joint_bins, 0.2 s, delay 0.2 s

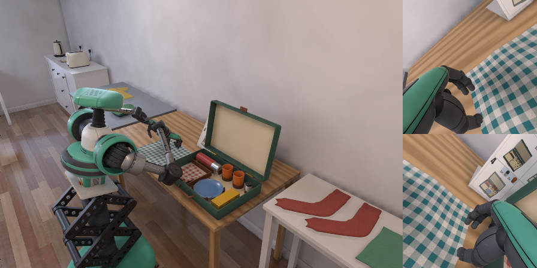R joints 64 21 -56 113 23 -102 61, 516 -6 80, 1 1 -100, 100 0 1, 43, tips 15 18 125, 24 76 126, 6 76 125, -10 40 66, -22 39 60. L joints 100 72 -92 125 55 -65 61, 513 228 79, 0 -1 -100, -100 1 0, 44, tips 15 -17 124, 24 -76 125, 6 -76 125, -10 -40 66, -21 -39 60. Torso joints 171. Base. Camera -298 -1292 973, 56 69 -47, 77 -63 -1

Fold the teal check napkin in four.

119 129 121 130 118 132 136 115 128 128 128 128 128 128 128 128 128 128 128 128 128 128 128 118 129 123 126 117 140 129 117 128 128 128 128 128 128 128 128 128 128 128 128 128 128 128 128 128 128 128
